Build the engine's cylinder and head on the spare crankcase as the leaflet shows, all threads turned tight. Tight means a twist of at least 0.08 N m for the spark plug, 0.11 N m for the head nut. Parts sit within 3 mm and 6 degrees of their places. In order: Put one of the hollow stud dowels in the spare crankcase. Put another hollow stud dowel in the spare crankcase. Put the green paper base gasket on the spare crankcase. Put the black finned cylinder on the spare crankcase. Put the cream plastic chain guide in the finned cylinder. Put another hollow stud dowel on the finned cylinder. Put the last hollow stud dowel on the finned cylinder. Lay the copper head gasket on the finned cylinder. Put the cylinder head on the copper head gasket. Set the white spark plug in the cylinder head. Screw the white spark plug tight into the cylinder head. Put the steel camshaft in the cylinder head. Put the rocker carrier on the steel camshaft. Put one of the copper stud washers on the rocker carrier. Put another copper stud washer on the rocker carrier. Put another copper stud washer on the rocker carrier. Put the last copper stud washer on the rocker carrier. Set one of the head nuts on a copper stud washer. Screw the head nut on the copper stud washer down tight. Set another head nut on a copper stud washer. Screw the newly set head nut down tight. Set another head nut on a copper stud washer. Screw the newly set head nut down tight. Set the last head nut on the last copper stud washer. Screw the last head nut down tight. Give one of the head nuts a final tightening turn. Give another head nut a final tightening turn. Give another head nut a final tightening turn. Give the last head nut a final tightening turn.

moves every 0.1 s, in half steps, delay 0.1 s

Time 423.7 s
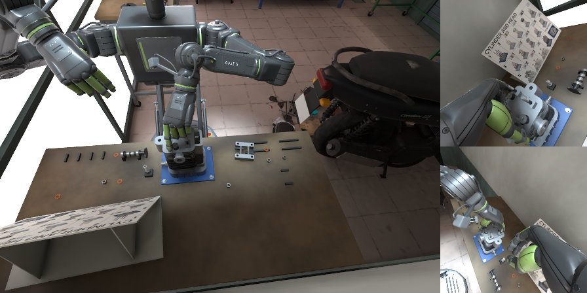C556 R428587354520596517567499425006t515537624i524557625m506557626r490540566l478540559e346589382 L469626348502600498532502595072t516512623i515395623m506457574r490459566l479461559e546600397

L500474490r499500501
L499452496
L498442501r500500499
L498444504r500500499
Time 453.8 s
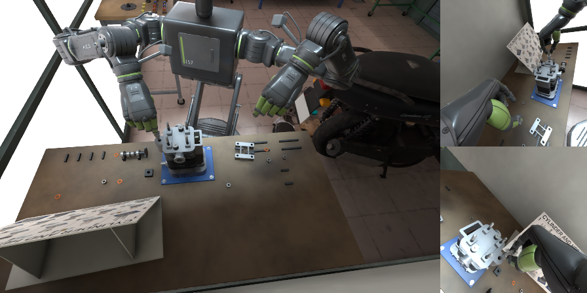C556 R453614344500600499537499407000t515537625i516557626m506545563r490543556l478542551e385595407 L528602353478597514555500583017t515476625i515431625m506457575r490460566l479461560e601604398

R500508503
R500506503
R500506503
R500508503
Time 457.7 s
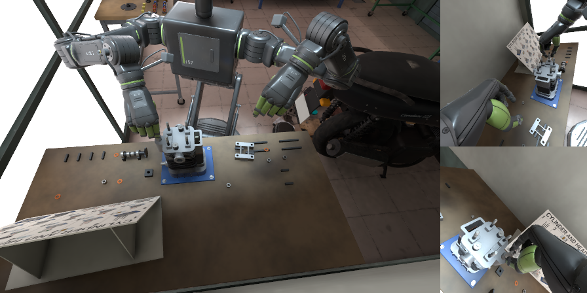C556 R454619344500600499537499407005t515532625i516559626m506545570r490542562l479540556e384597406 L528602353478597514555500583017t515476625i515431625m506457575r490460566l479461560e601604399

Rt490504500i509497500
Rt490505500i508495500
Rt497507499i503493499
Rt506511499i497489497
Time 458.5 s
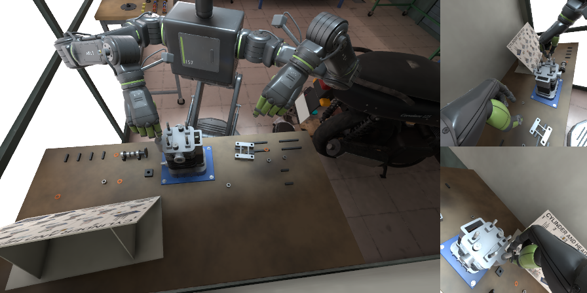C556 R454619344500600498537498407000t508539625i522554626m506545570r490542562l479540556e384597406 L528602353478597514555500583017t515476625i515431625m506457575r490460566l479461560e601604398

Rt513513496i498487495
Rt512514495i497485493
Rt512516494
Rt511517493i499484492
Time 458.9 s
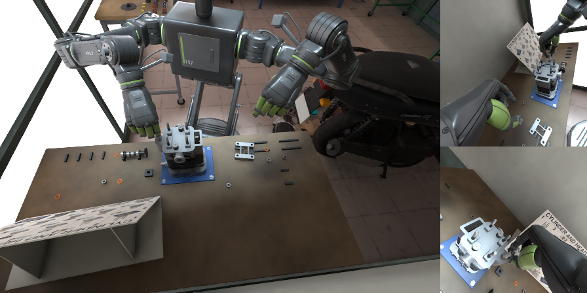C556 R453619343500600498537498407000t511537625i519555626m506545570r490542562l479540556e384597406 L528602353478597514555500583017t515476625i515431625m506457575r490460566l479461560e601604398

Rt509519493i501484493
hold
Rt502499500i500501500
Rt502497500i500504500
Rt502495500i499506500
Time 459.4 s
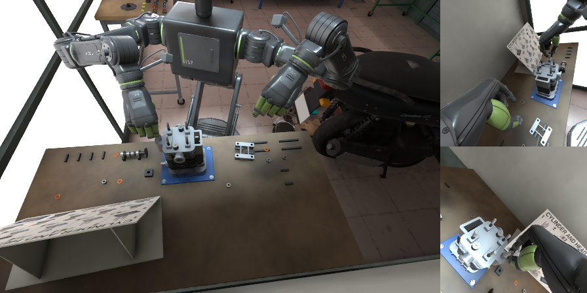C556 R453619343500600499537499407000t514537625i516555625m506545570r490542562l479540556e384597407 L528602353478597514555500583017t515476625i515431625m506457575r490460566l479461560e601604399

Rt501496500i501504500
Rt496499499i505502500
Rt491502500i508498500
Rt490505500i509495500
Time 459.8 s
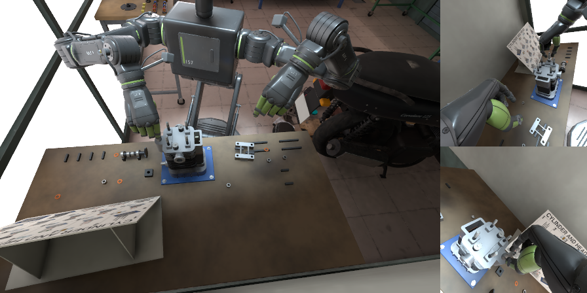C556 R454619344500600499537499407006t514532625i517560625m507545570r490542562l479540556e384597406 L528602353478597514555500583017t515476625i515431625m506457575r490460566l479461560e601604399

Rt494507500i505494500
Rt503510499i500491498
Rt510514498i495486496
Rt513515496i494484494
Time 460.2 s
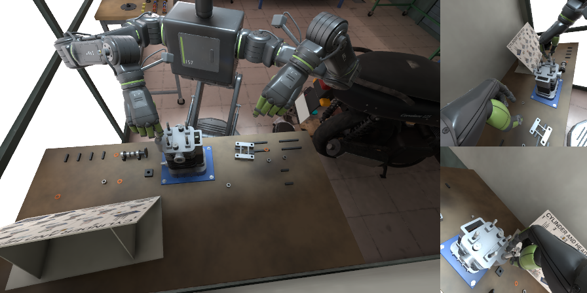C556 R454619344500600499537499407000t506539625i525554625m506545570r490542562l479540556e384597406 L528602353478597514555500583017t515476625i515431625m506457575r490460566l479461560e601604398

Rt514509498i495488496
Rt514509498i497489496
Rt514510497
Rt513513495i499487494
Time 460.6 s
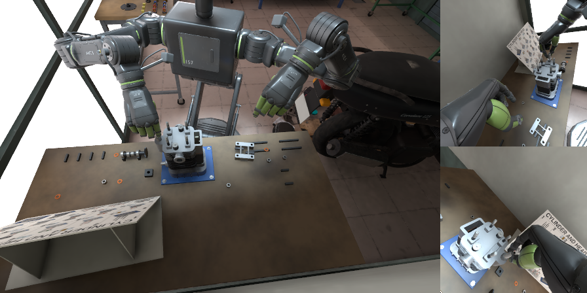C556 R453618343500600498537498407000t509540625i520554626m506545570r490542562l479540556e384597407 L528602353478597514555500583017t515476625i515431625m506457575r490460566l479461560e601604398

Rt512514494i499485493
Rt511515494i499484493
R504498505500500500500t510516494i499483493
hold
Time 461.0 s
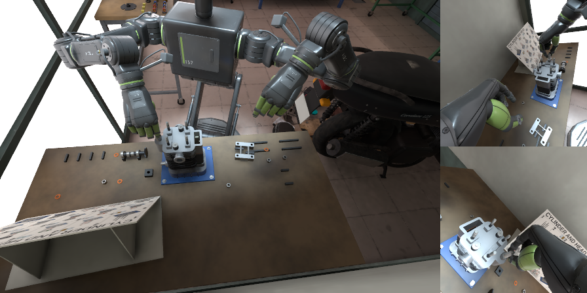C556 R453619343500600498537498407000t512540624i520554626m506545570r490542562l479540556e384597407 L528602353478597514555500583017t515476625i515431625m506457575r490460566l479461560e601604399

Rt509516494
Rt504495501i500504500
Rt503491501i499507500
Rt503491501i499507500
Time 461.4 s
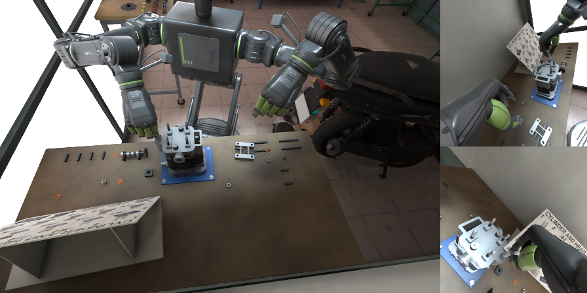C556 R452619343500600498536499407000t512540624i516553625m506545570r490542562l479540556e384597407 L528602353479597514555500583017t515476625i515431625m506457575r490460566l479461560e601604399

Rt500495500i503505500
Rt494501500i507500500
Rt490504500i509497500
Rt491506500i508495500
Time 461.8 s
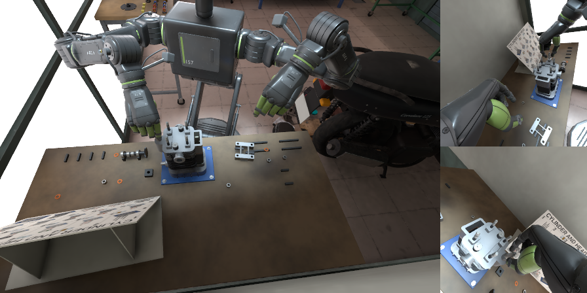C556 R454618344500600498537499407006t512532625i519560625m506545570r490542562l479540556e384597406 L528602353478597514555500583017t515476625i515431625m506457575r490460566l479461560e601604399

Rt499508500i502493500
Rt508512498i497488497
Rt514516497i494483495
Rt515509498i495489496
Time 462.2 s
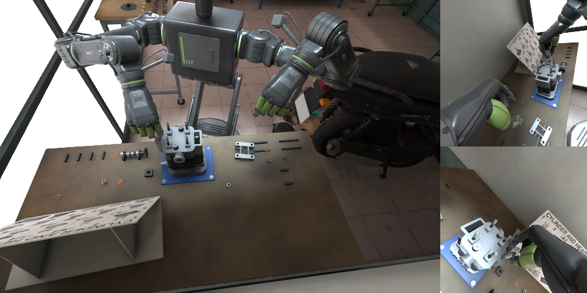C556 R454619344500600499537499407000t507540625i525552625m506545570r490542562l479540556e384597406 L528602353478597514555500583017t515476625i515431625m506457575r490460566l479461560e601604398

Rt514509498
Rt514510497i496489495
Rt513513496
Rt512515495i498486494
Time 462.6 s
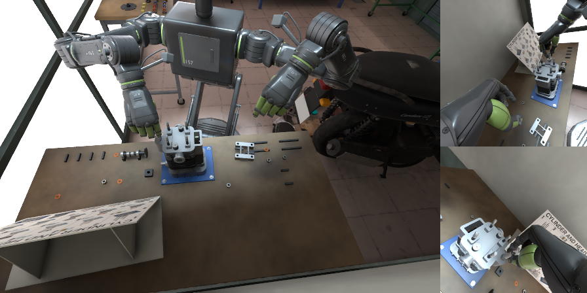C556 R454618343500600498537498407000t510538625i521553626m506545570r490542562l479540556e384597406 L528602353478597514555500583017t515476625i515431625m506457575r490460566l479461560e601604398

Rt512517494i499485493
Rt511518493i500484493
Rt510519493
Rt510519493
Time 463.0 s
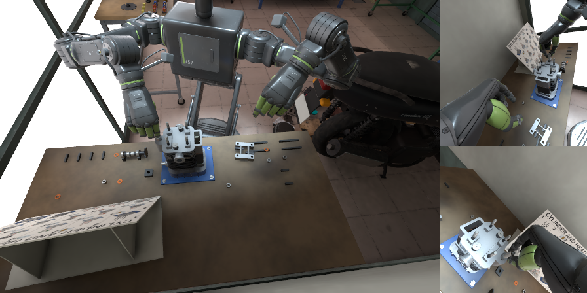C556 R453619343500600499537499407000t511537625i518554626m506545570r490542562l479540556e384597406 L528602353478597514555500583017t515476625i515431625m506457575r490460566l479461560e601604399

R501498504t504499500i497502500
Rt504496500i497505500
Rt504495500i497506500
Rt501497500i500504500
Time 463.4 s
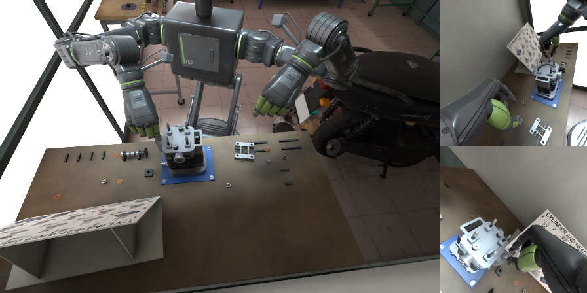C556 R453619344500600499537499407002t513534625i516557626m506545570r490542562l479540556e384597406 L528602353478597514555500583017t515476625i515431625m506457575r490460566l479461560e601604399

Rt495500500i505501500
Rt491503500i509498500
Rt490505500i509495500
Rt496507499i505494499
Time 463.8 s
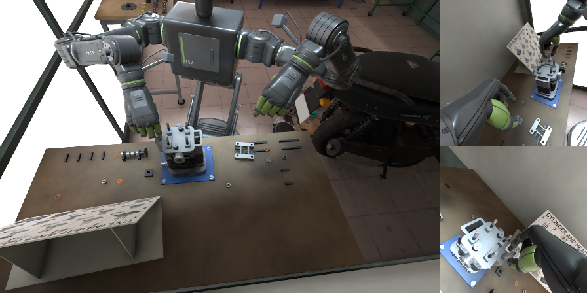C556 R454619344500600499537499407003t508533625i523559626m506545570r490542562l479540556e384597406 L528602353478597514555500583017t515476625i515431625m506457575r490460566l479461560e601604399

Rt504511499i498490498
Rt512515497i495485495
Rt513515497i494484494
Rt515509498i496489496
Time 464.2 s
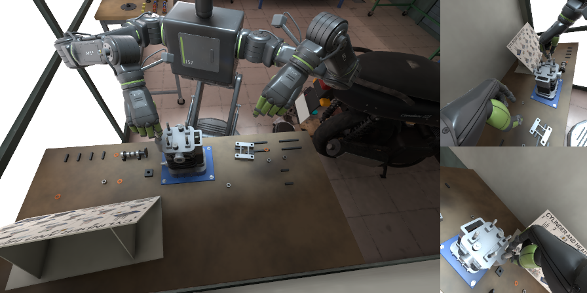C556 R454619344500600499537499407000t507541625i524552626m506545570r490542562l479540556e384597406 L528602353478597514555500583017t515476625i515431625m506457575r490460566l479461560e601604398

Rt514510497
Rt514512496i499489495
Rt513514495i498486494
Rt512516494i498485493
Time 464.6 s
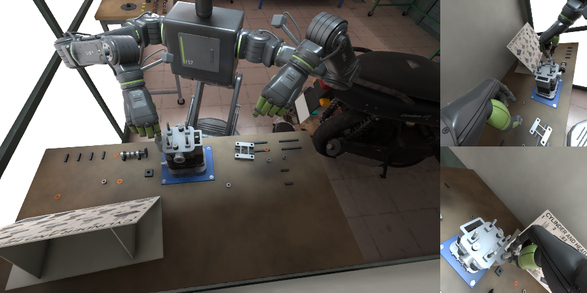C556 R453619343500600498537498407000t510538625i520554626m506545570r490542562l479540556e384597406 L528602353478597514555500583017t515476625i515431625m506457575r490460566l479461560e601604398

hold
Rt510518493i500484493
Rt510519493i501483493
hold
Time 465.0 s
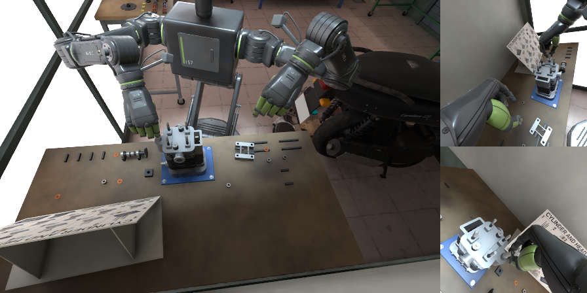C556 R453619343500600499537499407000t512537625i518554626m506545570r490542562l479540556e384597406 L528602353478597514555500583017t515476625i515431625m506457575r490460566l479461560e601604399

Rt504497500i498503500
Rt503494500i496506500
Ri497506500
Rt498498500i503503500
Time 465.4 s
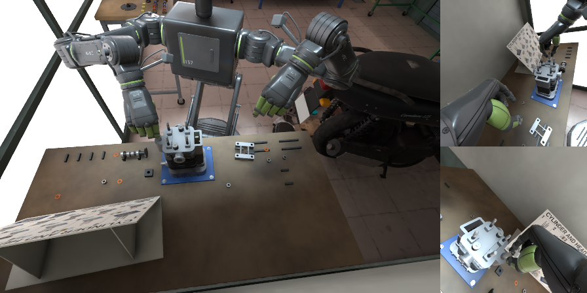C556 R453619344500600499537499407004t514533625i516558626m506545570r490542562l479540556e384597406 L528602353478597514555500583017t515476625i515431625m506457575r490460566l479461560e601604399

Rt492502500i508499500
Rt490505500i510496500
Rt493506500i507494500
Rt501509499i501492498
